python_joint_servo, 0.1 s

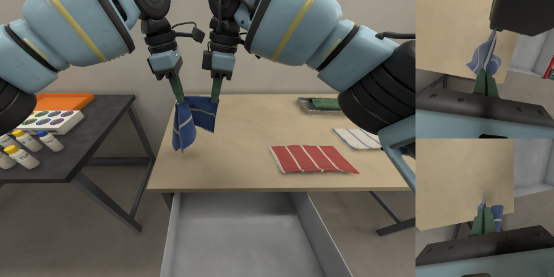R joints 134 7 -79 59 -79 103 145, 583 -20 1099, 0 13 -99, -100 -1 0, 3. L joints 135 18 -81 67 105 -100 -37, 584 79 1100, 0 -17 -98, -100 0 0, 2. Torso joints 381. Base. Head 0 43. Camera 206 0 1288, 73 0 -68, 0 -100 0
right.servo_j([2.340, 0.125, -1.383, 1.025, -1.374, 1.791, 2.531])
right.gripper.move(0.003)
left.servo_j([2.349, 0.312, -1.416, 1.173, 1.834, -1.747, -0.642])
left.gripper.move(0.002)
torso.move(0.381)
base.move(0.000, 0.000, 0.000)
head.move(-0.001, 0.752)

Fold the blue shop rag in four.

right.gripper.move(0.005)
left.gripper.move(0.000)
head.move(-0.001, 0.755)
